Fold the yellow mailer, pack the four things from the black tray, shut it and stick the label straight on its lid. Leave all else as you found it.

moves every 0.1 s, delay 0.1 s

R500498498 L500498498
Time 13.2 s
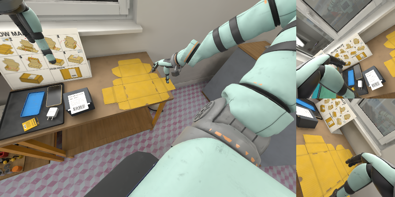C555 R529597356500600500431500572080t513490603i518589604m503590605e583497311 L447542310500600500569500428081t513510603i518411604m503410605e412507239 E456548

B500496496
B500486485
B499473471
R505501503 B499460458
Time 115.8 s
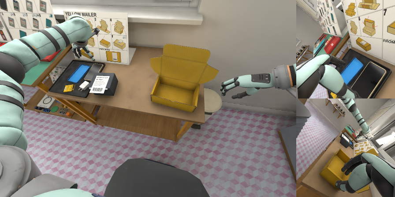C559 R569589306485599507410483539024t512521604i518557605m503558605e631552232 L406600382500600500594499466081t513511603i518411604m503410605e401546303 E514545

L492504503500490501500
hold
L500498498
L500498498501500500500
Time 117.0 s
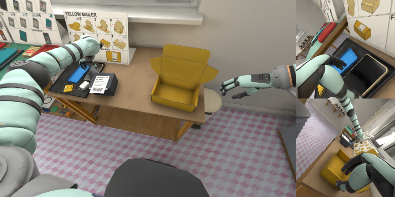C559 R569589306485599507410483539024t512521604i518557605m503558605e631552232 L403623383500600500598500478075t513503605i518416605m503415605e408557307 E514545

L500498498t500502500
hold
L500499499t500504500i500497500m500498500
L500503500
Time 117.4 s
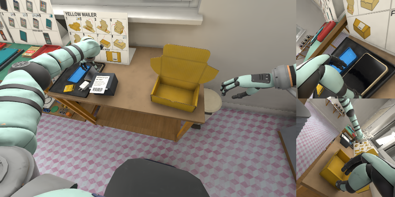C559 R569589306485599507410483539024t512521604i518557605m503558605e631552232 L403623383500600500598500478073t513503605i518418605m503417605e409558307 E514545

L499506501
L499507500
L500506499
L498503498
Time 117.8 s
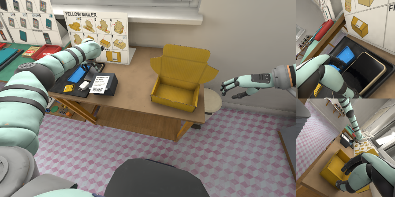C559 R569589306485599507410483539024t512521604i518557605m503558605e631552232 L402627384500600500598500478077t512505605i518416606m503416605e410560307 E514545

L496501499
L496501500
L497501499
L496502499
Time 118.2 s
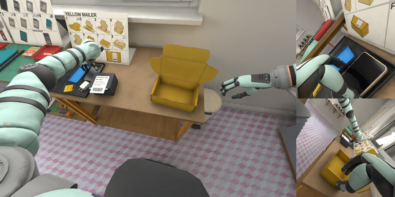C558 R569589307484599507410483539024t512521604i518557605m503558605e631553232 L401627384500600500598500478078t512507604i518416606m503416605e411561308 E514545

Lt500498500
L497503499
Lt501497500
Li501498499
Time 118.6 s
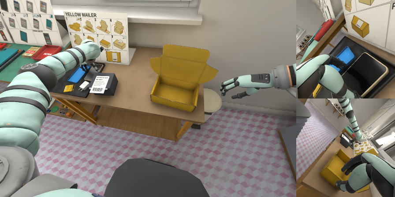C558 R569589307484599507410483539024t512521604i518557605m503558605e631553232 L400627385500600500597500478078t512508604i517417606m503416605e411561308 E514545

hold
L498502499t501495501i501497499
L500498498
L501494495t501494501
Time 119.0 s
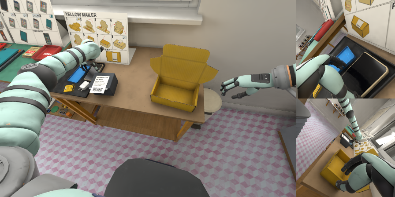C558 R569589307484599507410483539024t512521604i518557605m503558605e631553232 L401627385500600500597500478079t512507604i518416605m503416605e411561308 E514545

L497490479t501495501
L492489462t500500501i500501500
L490495455t500502500
L490504458t499503500
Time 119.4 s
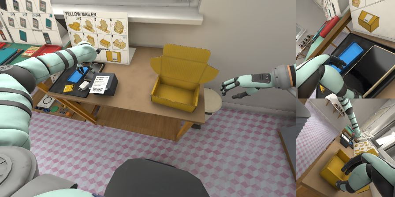C559 R569589306484599507410483539024t512521604i518557605m503558605e631552231 L399624373499600501597501478075t513504605i518415605m503416605e400556302 E514545

L494509474
L498510491
L500505500
L501504502
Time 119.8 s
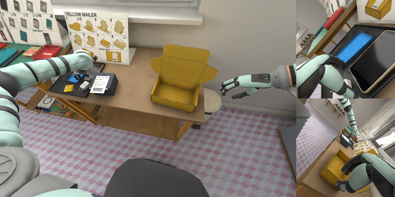C558 R569589307485599507410483539024t512521604i518557605m503558605e631553232 L397627365500600501598500478079t512507604i518416605m503416605e392554296 E514545

L498504503t501498500
L494503503
L492503502t504496501e504501504
L491502502t505493502
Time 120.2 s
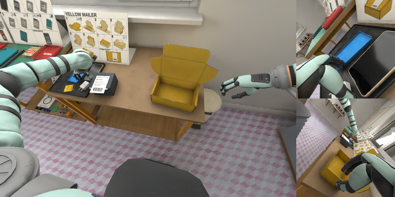C558 R569589307484599507410483539024t512521604i518557605m503558605e631553232 L395628367501600500597499477081t509512602i518416605m503416605e392555296 E514545

Lt505489503
Lt502495501
Lt502497501
hold
